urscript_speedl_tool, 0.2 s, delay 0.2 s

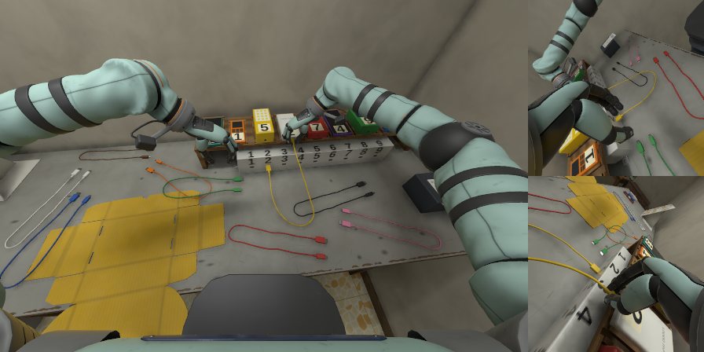R 103 413 451, 0 100 0, -99 0 -12, 5, tips 12 33 103, 18 49 105, 7 52 106. L -107 321 289, 0 100 0, -99 0 -16, 29, tips 13 -19 104, 20 -60 105, 6 -60 105. Base. Head 0 48. Camera 539, 0 80 60, 100 0 0

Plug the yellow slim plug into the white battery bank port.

speedl(in_tool([0.003, 0.010, 0.001, 0.00, 0.00, 0.00]), a=5) # right
rq_move(255) # right
set_thumb([0.000, 0.000, 0.000]) # right
set_index([0.000, 0.000, 0.000]) # right
set_middle([0.000, 0.000, 0.000]) # right
speedl(in_tool([0.001, -0.003, -0.001, 0.00, 0.00, 0.00]), a=5) # left
rq_move(164) # left
set_thumb([0.000, 0.000, 0.000]) # left
set_index([0.000, 0.000, 0.000]) # left
set_middle([0.000, 0.000, 0.000]) # left
set_base([0.000, 0.000, 0.00])
set_head([0.00, 0.00])
